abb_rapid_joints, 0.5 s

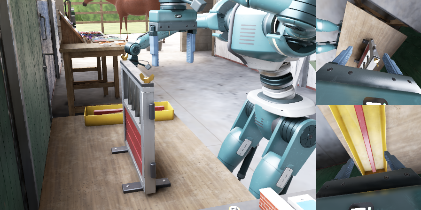R joints 81 76 -103 91 83 -62 23, 444 -472 143, 13 -3 -99, 9 100 -2, 90. L joints 107 52 -86 98 103 -105 -31, 454 262 415, 0 0 -100, 98 20 0, 90. Torso joints 406. Base. Camera 705 1036 552, -25 -92 -30, -96 27 -1
T_ROB_R: MoveAbsJ [80.6,75.5,-102.6,90.9,82.9,-61.8,23.3], vmax, fine, tool0;
T_ROB_R: g_MoveTo 90.1;
T_ROB_L: MoveAbsJ [106.9,52.4,-86.5,98.4,102.7,-105.0,-30.5], vmax, fine, tool0;
T_ROB_L: g_MoveTo 89.9;
Set_torso [405.6];
Set_base [0.0,0.0,0.0];

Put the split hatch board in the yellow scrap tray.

T_ROB_R: MoveAbsJ [81.3,75.9,-102.0,91.3,83.2,-63.1,23.1], vmax, fine, tool0;
